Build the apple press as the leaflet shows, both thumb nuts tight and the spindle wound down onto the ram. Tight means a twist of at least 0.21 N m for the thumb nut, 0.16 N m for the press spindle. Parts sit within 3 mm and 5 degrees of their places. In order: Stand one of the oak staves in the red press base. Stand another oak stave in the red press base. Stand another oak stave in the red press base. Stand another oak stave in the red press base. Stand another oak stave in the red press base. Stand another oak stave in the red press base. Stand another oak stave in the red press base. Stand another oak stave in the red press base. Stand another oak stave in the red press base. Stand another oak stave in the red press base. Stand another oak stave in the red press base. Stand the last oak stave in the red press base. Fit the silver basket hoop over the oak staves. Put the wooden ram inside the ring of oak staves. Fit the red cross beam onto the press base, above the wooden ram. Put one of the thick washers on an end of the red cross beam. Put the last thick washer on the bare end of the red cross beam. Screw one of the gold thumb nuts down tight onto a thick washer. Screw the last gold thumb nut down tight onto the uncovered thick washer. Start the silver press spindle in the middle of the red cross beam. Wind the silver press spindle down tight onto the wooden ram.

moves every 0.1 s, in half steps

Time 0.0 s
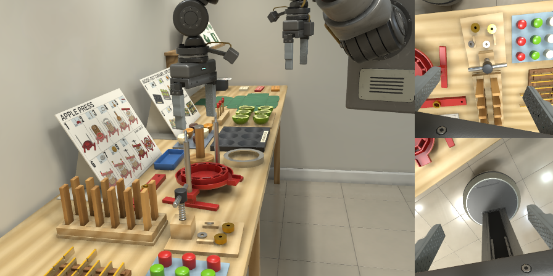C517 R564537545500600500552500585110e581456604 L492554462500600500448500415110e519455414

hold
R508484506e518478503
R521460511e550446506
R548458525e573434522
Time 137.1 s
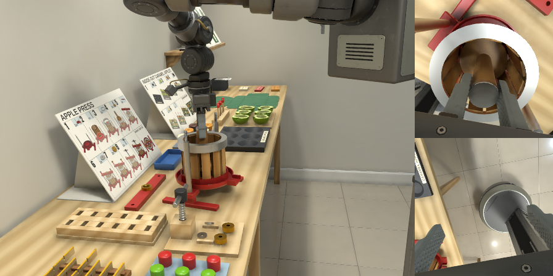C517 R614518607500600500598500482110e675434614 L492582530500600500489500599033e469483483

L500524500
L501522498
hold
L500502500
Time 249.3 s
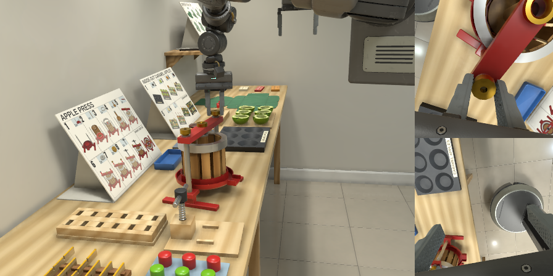C517 R579518617500600500599500488110e639440632 L503573554500600500401500515029e504478498

L502500501500614500500
L502500501500616500500
L502500501500616500500
L502500501500614500500e507492505
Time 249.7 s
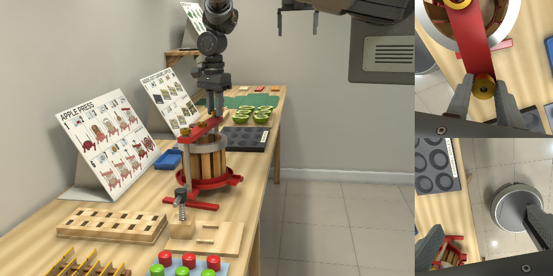C517 R579519617500600500599500488110e639440632 L503573554500600500436500577029e506472499

L502500501500614500500e502498501
L502500501500614500500e499506502
L502500501500616500500e498504499
L502500501500614500500
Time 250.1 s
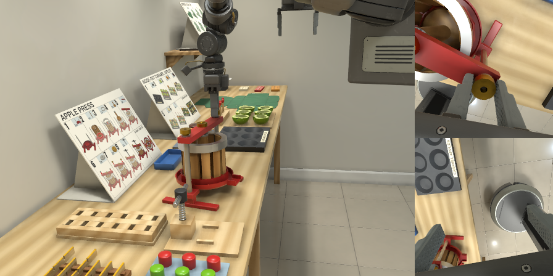C517 R579519617500600500599500488110e639440632 L503573554500600500522500598029e506472499

L503500499500614500500e500498500
L503500499500616500500e498502499
L503500499500614500500e498504499
L503500499500614500500e501502503
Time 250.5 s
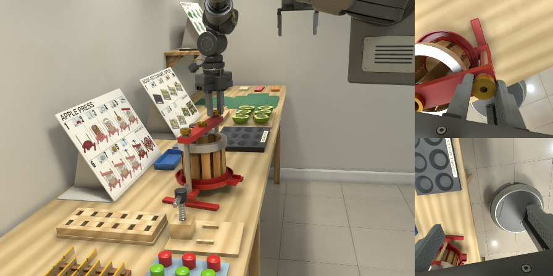C517 R579519617500600500599500488110e639440632 L503573554500600500586500550029e507471499

L503500499500614500500e499506502
L503500499500616500500e498504499
L503500499500614500500
L501500498500614500500e503498503
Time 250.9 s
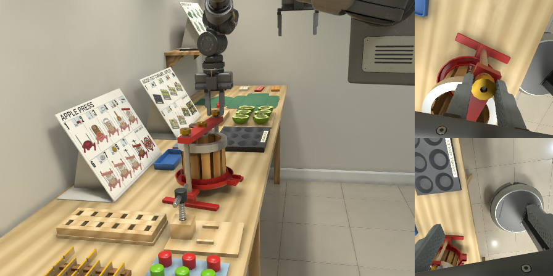C517 R579519617500600500599500488110e639440632 L503573554500600500596500471029e507471500

L501500498500614500500e498504499
L501500498500614500500e496506498
L501500498500614500500e501500503
L500500500500616500500
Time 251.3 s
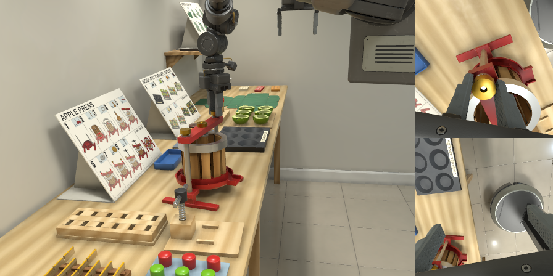C517 R579519617500600500599500488110e639440632 L503573554500600500544500410029e507471500

L500500500500616500500
L500500500500614500500
L500500500500590500500
L500500500500546500500
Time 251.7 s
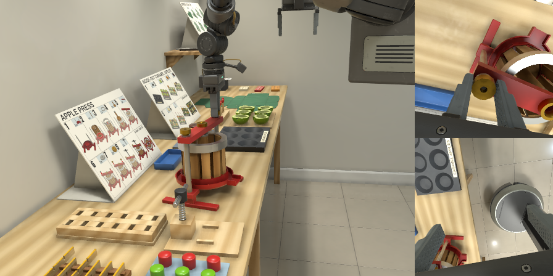C517 R579519617500600500599500488110e639440632 L503573554500600500475500403029e510467502

L500500500500514500500
hold
hold
L500500500500498500510
L500500500500500500509
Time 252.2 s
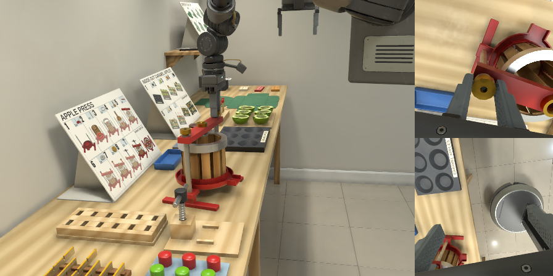C517 R579519617500600500599500488110e639440632 L503573554500600500474500404029e510466502

hold
hold
L500500500500492500500
L500500500500456500500
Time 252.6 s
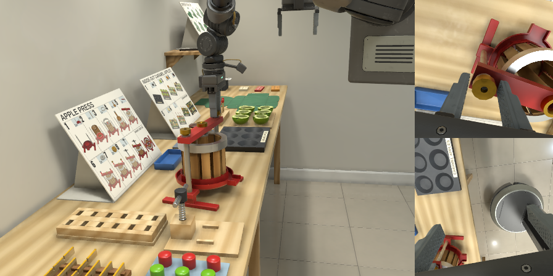C517 R579519617500600500599500488110e639440632 L503573554500600500474500404038e510467502

L500500500500418500500
L500500500500398500500
L498500499500394500500
L499500497500394500500
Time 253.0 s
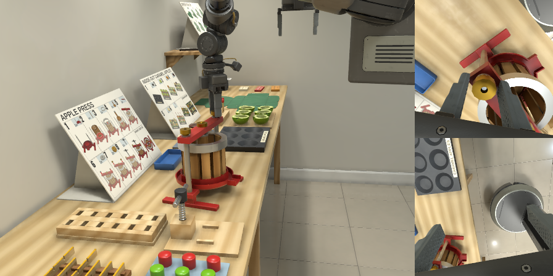C517 R579519617500600500599500488110e639440632 L503573554500600500539500408038e507471500

L501500498500394500500
L500500500499394502500
L500500500499394502500
L500500500500394500500
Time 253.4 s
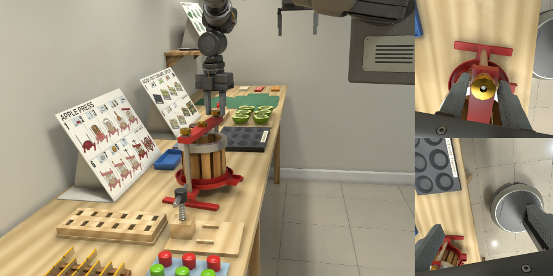C517 R579519617500600500599500488110e639440632 L503573554500600500588500452038e504477498

L500500500500394500500
L500500500500394500500
L503500499500394500500
L500500500500394500500e497506497
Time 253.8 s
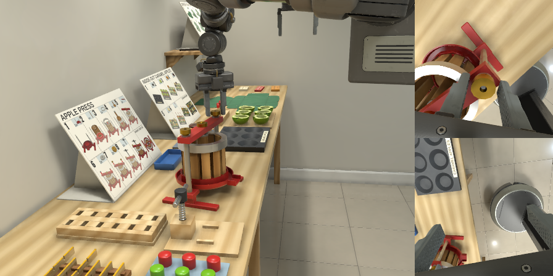C517 R579519617500600500599500488110e639440632 L503573554500600500597500526038e502482497

L500500500500394500500e502492501
L500498500500394500500
L502498501500394500500e500498500
L501502498500396500500
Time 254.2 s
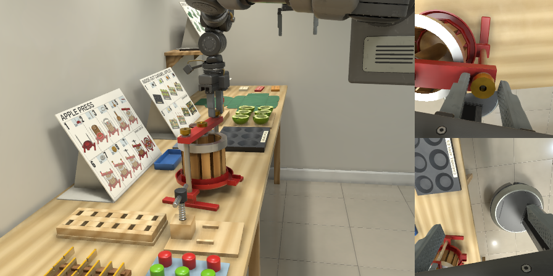C517 R579519617500600500599500488110e639440632 L503573554500600500543500590038e502482497

L498500499500396500500e503496503
L499502497500392500500e500500500
L500498500500392500500e502494501
L502500501500394500500e503498503
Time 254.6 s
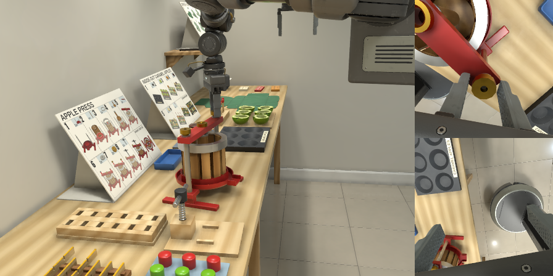C517 R579519617500600500599500488110e639440632 L503573554500600500469500595038e502482497

L500498500500402500500
L500500500500436500500e500500500
hold
hold
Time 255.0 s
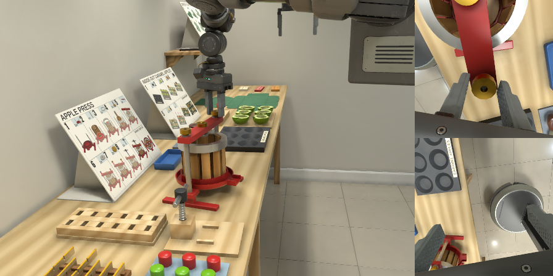C517 R579519617500600500599500488110e639440632 L503573554500600500429500571038e502482497

L503498499500500500462
hold
L500500500
hold
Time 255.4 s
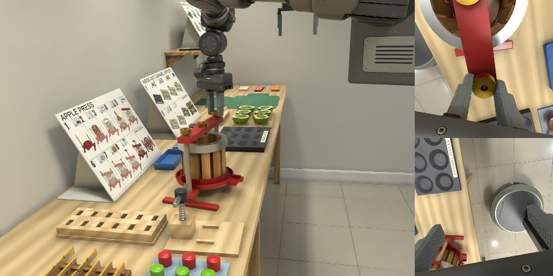C517 R579519617500600500599500488110e639440632 L503573554500600500429500571027e502482497

hold
hold
L501500498500508500500
L501500498500546500500
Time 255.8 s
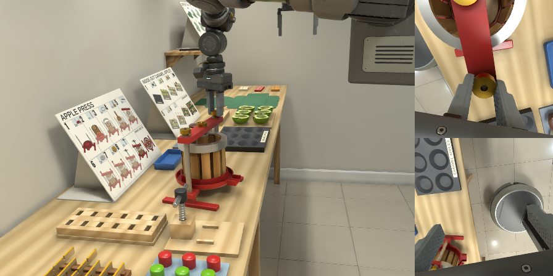C517 R579519617500600500599500488110e639440632 L503573554500600500433500574027e502482497

L501500498500588500500
L500500500500610500500
L500500500500616500500
L500500500500616500500
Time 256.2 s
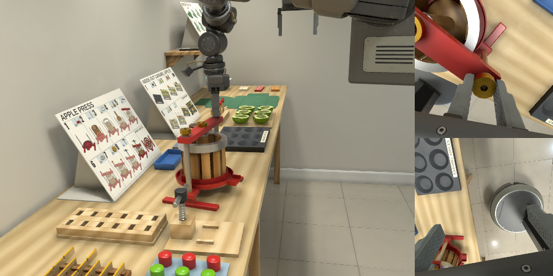C517 R579518617500600500599500488110e639440632 L503573554500600500505500600027e504477498

L500500500500616500500e515468511
L500500500500614500500
L500500500500616500500e511482509
L499500502499616502500e505496504
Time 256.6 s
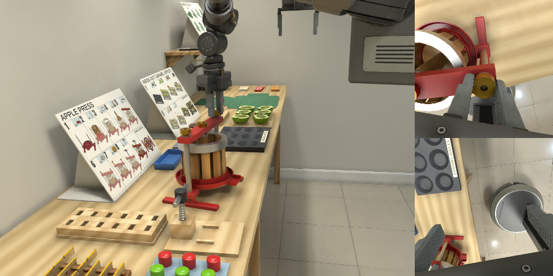C517 R579519617500600500599500488110e639440632 L503573554500600500576500565027e506472499

L499500502499616502500e502498501
L499500502500616500500e501502503
L501500503500616500500e501502503
L501500503500616500500e503498503
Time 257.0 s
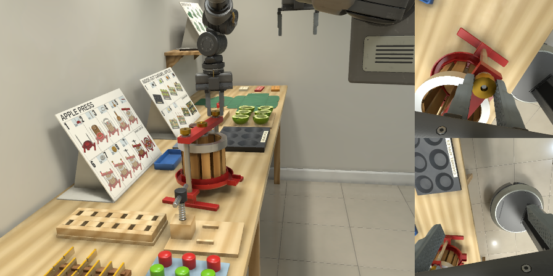C517 R579518617500600500599500488110e639440632 L503573554500600500599500488027e506472499

L501500503500616500500e502498501
L501500503500616500500e500502500
L502500501500616500500e500502500
L502500501500616500500e502496501
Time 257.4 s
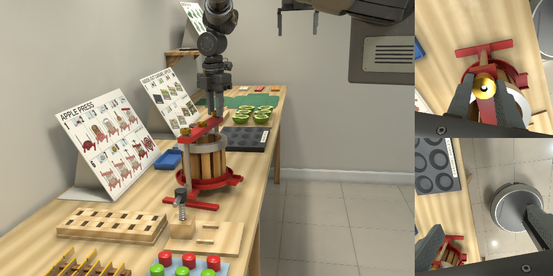C517 R579519617500600500599500488110e639440632 L503573554500600500559500420029e507472499

L502500501500612500500
L500500500500574500500
L500500500
hold
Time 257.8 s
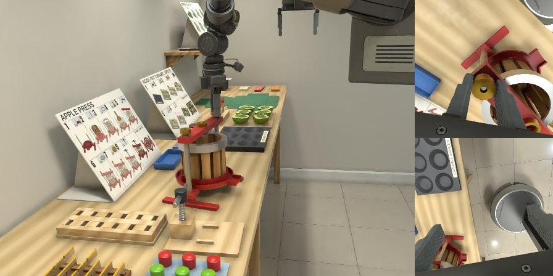C517 R579519617500600500599500488110e639440632 L503573554500600500521500402029e508470500

hold
L500500500500528500500
L500500500500552500500
L500500500500542500500
